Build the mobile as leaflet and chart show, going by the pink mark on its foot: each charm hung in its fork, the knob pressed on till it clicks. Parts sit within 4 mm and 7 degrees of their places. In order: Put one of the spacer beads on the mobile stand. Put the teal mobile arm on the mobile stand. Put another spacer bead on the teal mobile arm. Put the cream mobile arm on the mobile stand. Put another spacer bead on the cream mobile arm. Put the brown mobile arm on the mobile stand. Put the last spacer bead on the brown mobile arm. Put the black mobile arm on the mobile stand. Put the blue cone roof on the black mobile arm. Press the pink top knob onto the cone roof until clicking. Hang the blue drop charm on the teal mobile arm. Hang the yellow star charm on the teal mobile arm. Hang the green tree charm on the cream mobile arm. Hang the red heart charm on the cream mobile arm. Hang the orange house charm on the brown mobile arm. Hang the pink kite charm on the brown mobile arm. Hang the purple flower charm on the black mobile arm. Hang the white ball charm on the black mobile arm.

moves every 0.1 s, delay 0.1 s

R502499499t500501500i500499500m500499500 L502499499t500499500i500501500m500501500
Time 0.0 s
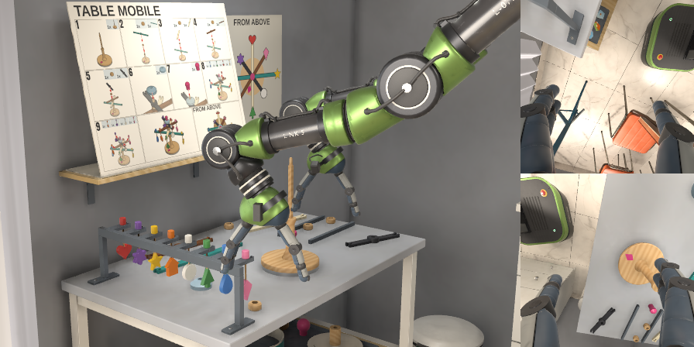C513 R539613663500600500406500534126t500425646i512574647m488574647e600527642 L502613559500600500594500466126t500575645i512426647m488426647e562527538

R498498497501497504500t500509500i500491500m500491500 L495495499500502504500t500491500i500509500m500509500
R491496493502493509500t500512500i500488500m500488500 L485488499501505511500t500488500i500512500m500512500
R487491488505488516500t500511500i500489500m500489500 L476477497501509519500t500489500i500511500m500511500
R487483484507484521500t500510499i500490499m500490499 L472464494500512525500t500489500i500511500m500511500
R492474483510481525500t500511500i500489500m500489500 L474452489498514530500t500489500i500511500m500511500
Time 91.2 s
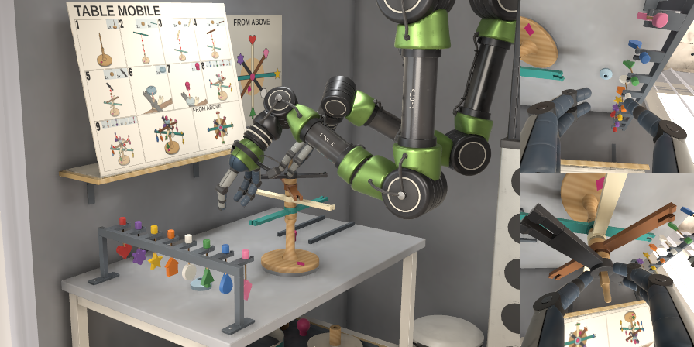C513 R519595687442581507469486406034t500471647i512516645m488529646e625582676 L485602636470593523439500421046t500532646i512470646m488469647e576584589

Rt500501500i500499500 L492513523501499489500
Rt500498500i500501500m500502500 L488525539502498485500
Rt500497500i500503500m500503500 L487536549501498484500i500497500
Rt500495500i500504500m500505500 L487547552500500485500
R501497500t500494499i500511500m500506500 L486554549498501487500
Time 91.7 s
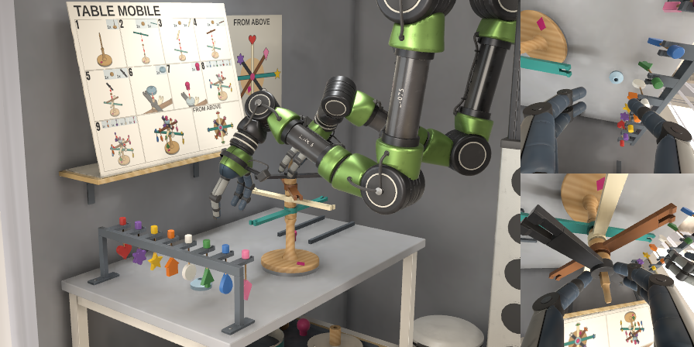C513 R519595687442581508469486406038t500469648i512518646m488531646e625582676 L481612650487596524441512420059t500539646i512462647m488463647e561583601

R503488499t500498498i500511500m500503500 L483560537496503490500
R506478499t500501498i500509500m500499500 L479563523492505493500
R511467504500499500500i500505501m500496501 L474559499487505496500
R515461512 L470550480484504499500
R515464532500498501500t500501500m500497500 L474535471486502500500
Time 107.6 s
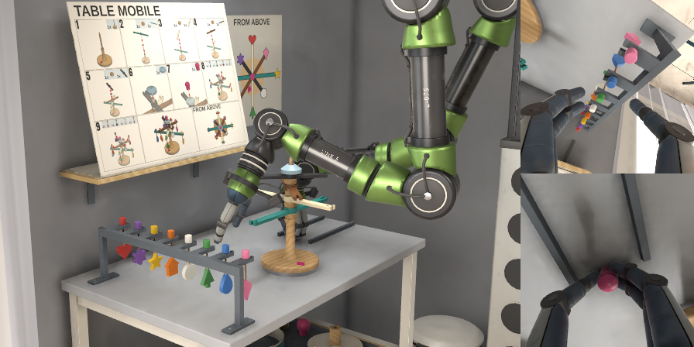C513 R524655741500600500560499420013t500483646i512513647m488514647e610577692 L482612617466589531468520407063t500541645i512461646m488461647e584583587

R501493500m500493497
R501483500m500492497
R502467497
R504452492
R506441484500499500500t500508497
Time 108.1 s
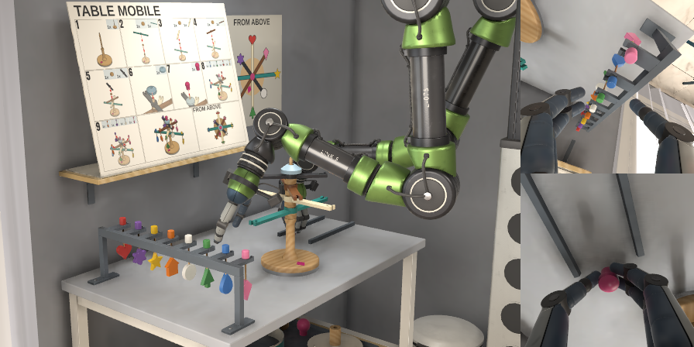C513 R524645740500600500560500420012t500484645i512512646m488514647e613579691 L482612617466589531468520407063t500541645i512461646m488461647e584583587

R508435477500498500500i500495498m500491497
R508433470t500509497
R508433466500499500500m500490497
R507435463
R504436460501500500500m500490496
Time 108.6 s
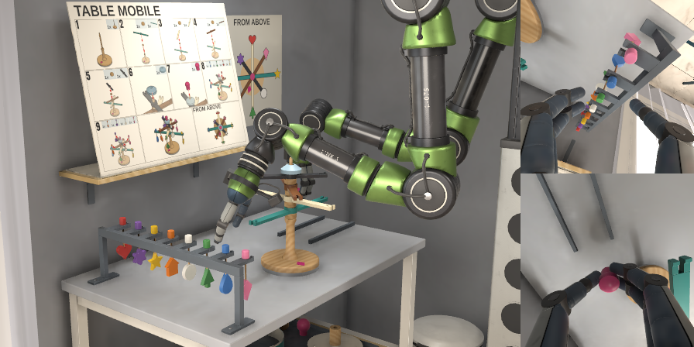C513 R527619729499600501561501421012t500484645i512512646m488515647e618580687 L482611617466589531468520407063t500541645i512461646m488461647e584583587

R501438457
R498439455501501500500
R495441453
R492444450500502499500
R489449447
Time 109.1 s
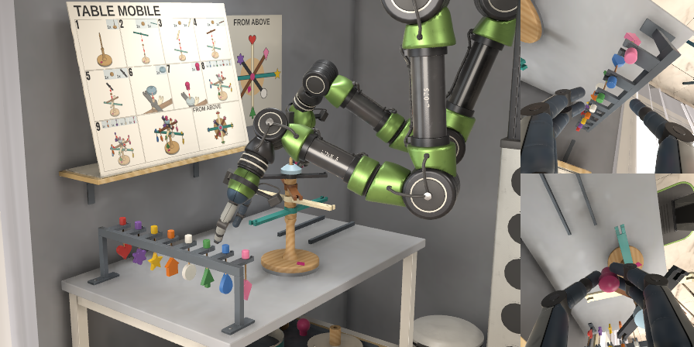C513 R526592710498600502561503420012t500484645i512512646m488515647e613579683 L482612617466589531468520407063t500541645i512461646m488461647e584583587

R486456444498501499500
R485472450
R488492463498500499500
R493506478498500499500
L502499500
